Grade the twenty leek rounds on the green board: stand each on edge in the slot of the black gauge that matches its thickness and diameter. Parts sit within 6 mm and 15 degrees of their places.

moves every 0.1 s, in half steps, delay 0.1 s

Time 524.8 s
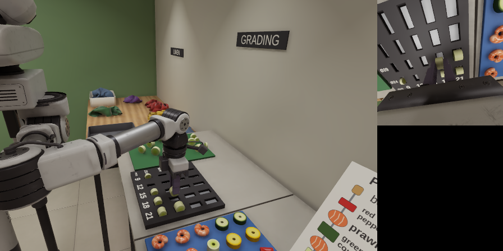C521 R491613396500600500537500407017e428558333

R500524500
R500526500e503522499
R500522500e501520498
R499514502
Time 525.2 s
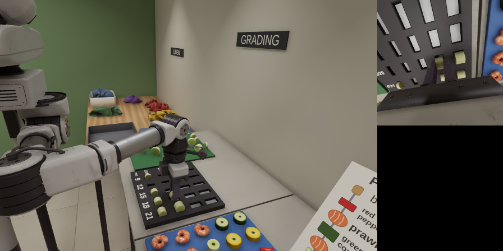C521 R491618396500600500537500407017e428561332

R500506500
hold
hold
R500502500500498500511
hold
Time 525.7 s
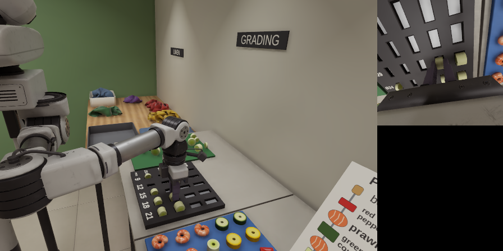C521 R491619396500600500537500407017e428562332

hold
hold
R502492501
R500478500
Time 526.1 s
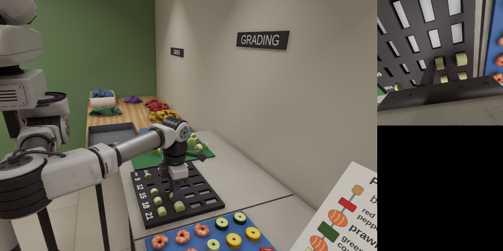C521 R491619396500600500538500407028e428562332

R501464503
R501456510
R505458534500502500503
R509462565
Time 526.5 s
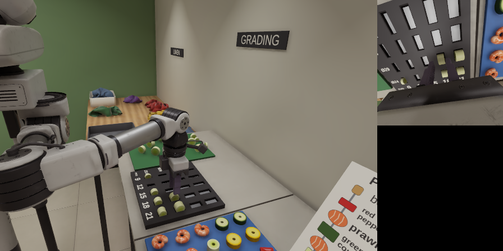C521 R491612398500600500538500407028e428559333

R515470589
R515478604
R516484607500502500500
R515488608
